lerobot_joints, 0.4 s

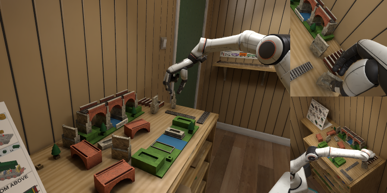R joints 20 39 59 15 82 -99, 770 -111 114, 2 3 -100, 70 71 4, 24, tips 21 44 177, 34 90 178, 9 89 178, -14 57 93, -31 55 84. Torso joints 423. Base. Camera 72 667 417, 74 -59 -32, -62 -79 2
{"j1.pos": 20.1, "j2.pos": 38.8, "j3.pos": 58.6, "j4.pos": 14.8, "j5.pos": 81.7, "j6.pos": -98.6, "grip.pos": 18, "thumb_x.pos": 21.1, "thumb_y.pos": 43.9, "thumb_z.pos": 176.7, "index_x.pos": 33.9, "index_y.pos": 89.5, "index_z.pos": 178.1, "middle_x.pos": 8.6, "middle_y.pos": 89.3, "middle_z.pos": 178.0, "ring_x.pos": -13.8, "ring_y.pos": 56.8, "ring_z.pos": 93.5, "little_x.pos": -30.6, "little_y.pos": 55.4, "little_z.pos": 84.4, "t1.pos": 423.4, "forward.pos": 0.0, "left.pos": 0.0, "turn_left.pos": 0.0}

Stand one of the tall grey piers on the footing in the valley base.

{"j1.pos": 20.1, "j2.pos": 38.9, "j3.pos": 60.6, "j4.pos": 16.1, "j5.pos": 79.7, "j6.pos": -99.2, "grip.pos": 18, "thumb_x.pos": 21.0, "thumb_y.pos": 44.0, "thumb_z.pos": 176.8, "index_x.pos": 33.9, "index_y.pos": 90.3, "index_z.pos": 178.1, "middle_x.pos": 8.6, "middle_y.pos": 89.2, "middle_z.pos": 178.0, "ring_x.pos": -13.9, "ring_y.pos": 57.3, "ring_z.pos": 92.9, "little_x.pos": -30.4, "little_y.pos": 55.4, "little_z.pos": 84.4, "t1.pos": 423.4, "forward.pos": 0.1, "left.pos": 0.0, "turn_left.pos": 0.0}
